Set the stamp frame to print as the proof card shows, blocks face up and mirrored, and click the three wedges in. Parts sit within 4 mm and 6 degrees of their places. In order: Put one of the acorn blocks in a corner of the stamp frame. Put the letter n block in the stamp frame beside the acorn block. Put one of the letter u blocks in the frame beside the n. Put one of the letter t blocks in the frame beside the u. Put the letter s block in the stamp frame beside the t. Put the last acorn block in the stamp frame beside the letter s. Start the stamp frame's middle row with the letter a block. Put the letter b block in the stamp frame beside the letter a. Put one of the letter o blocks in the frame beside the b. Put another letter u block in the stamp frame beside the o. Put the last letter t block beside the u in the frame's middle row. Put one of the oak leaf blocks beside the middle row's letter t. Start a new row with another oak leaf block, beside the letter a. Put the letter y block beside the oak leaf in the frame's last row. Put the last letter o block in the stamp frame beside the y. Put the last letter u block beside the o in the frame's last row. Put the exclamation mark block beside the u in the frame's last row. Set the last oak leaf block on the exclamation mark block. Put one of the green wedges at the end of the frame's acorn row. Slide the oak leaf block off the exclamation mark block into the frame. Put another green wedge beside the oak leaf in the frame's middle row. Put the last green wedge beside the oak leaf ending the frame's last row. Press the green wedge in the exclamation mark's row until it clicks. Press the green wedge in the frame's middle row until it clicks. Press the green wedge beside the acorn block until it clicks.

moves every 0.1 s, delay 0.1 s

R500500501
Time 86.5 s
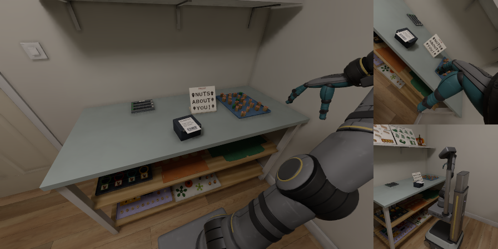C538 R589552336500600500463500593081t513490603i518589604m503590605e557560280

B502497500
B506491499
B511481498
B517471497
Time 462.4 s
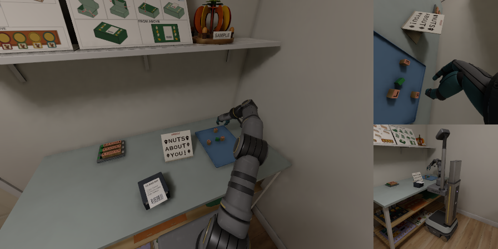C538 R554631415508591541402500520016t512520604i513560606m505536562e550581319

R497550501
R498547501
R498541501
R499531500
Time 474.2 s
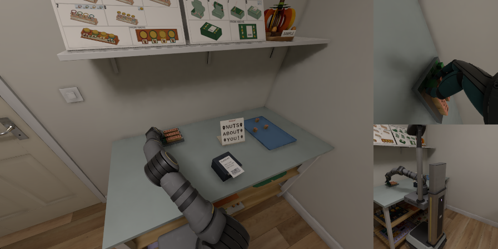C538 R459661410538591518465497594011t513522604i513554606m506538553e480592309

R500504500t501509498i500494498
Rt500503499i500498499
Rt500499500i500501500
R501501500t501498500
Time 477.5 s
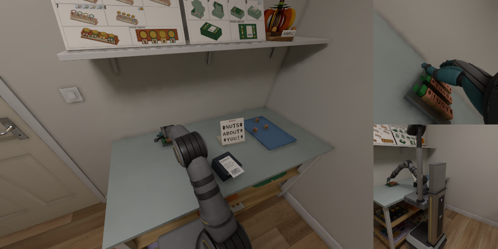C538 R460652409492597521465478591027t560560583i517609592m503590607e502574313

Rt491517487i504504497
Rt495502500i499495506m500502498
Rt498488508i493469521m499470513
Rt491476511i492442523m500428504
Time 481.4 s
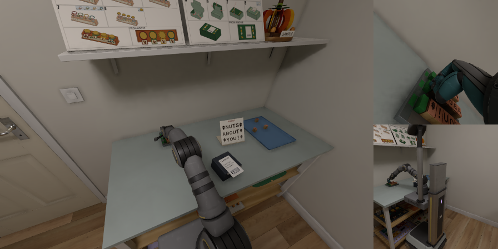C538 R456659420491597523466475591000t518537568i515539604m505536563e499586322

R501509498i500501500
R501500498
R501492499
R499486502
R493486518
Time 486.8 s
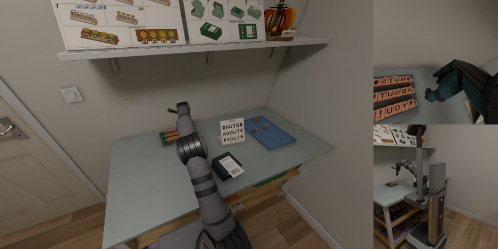C538 R491632424477597511542500591031t515518601i515570608m504553596e503577317

Rt499486498m500518500
hold
hold
Rm500502500
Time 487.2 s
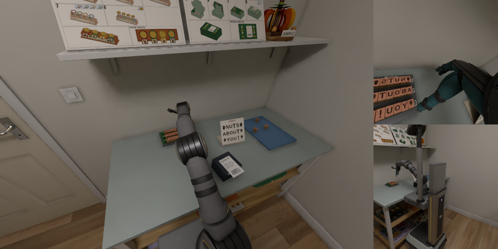C538 R491632424477597511542500591081t513490603i518589604m503588605e503577317

hold
hold
hold
hold
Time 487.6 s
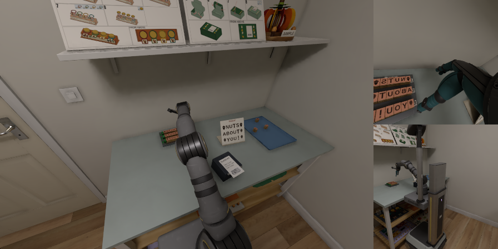C538 R491632424477597511542500591081t513489603i518589604m503590605e503577317

hold
hold
hold
hold
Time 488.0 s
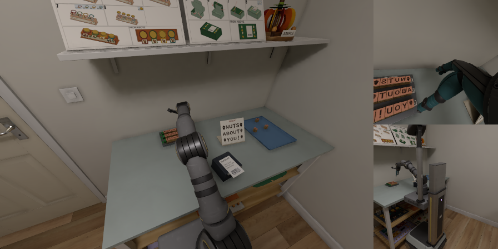C538 R491632424477597511542500591081t513489603i518589604m503590605e503577317

done
